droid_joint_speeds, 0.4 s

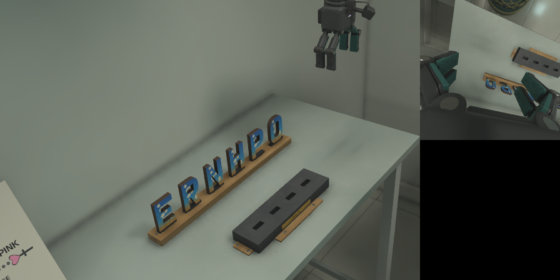R joints 152 20 42 106 -35 -68 49, 642 -48 1157, 0 0 -100, 0 100 0, 112. Torso joints 561. Camera 91 1029 1704, 59 -61 -54, -76 -63 -12

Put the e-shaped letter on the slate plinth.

[0.01, 0.00, 0.00, 0.00, 0.00, 0.00, 0.00, 0.00, 0.000]
